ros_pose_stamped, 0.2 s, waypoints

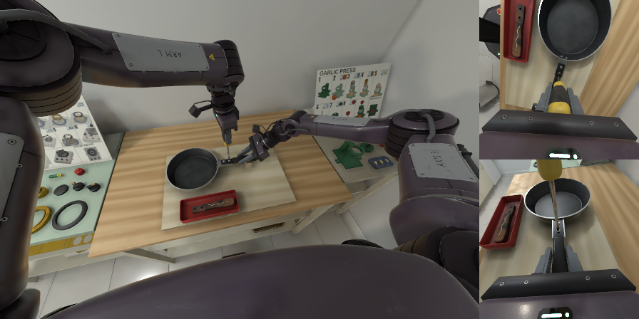R 543 -104 71, 0 77 -64, 100 0 0, 28. L 544 -49 212, 0 -1 -100, 98 19 0, 29. Base. Camera 129 -16 633, 58 -11 -80, -19 -98 0
right_pose: {position: {x: 0.5427, y: -0.1038, z: 0.0705}, orientation: {x: -0.641, y: -0.639, z: -0.300, w: 0.301}}
right_gripper: {position: 0.0279}
left_pose: {position: {x: 0.5436, y: -0.0487, z: 0.2123}, orientation: {x: 0.636, y: 0.772, z: -0.003, w: 0.004}}
left_gripper: {position: 0.0286}
base: {forward: 0.0000, left: 0.0000, turn_left: 0.000}

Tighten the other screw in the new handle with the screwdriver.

right_pose: {position: {x: 0.5429, y: -0.1034, z: 0.0705}, orientation: {x: -0.641, y: -0.639, z: -0.299, w: 0.302}}
right_gripper: {position: 0.0000}
left_pose: {position: {x: 0.5432, y: -0.0489, z: 0.2116}, orientation: {x: 0.791, y: 0.612, z: -0.002, w: 0.001}}
left_gripper: {position: 0.0000}
base: {forward: 0.0000, left: 0.0001, turn_left: 0.000}
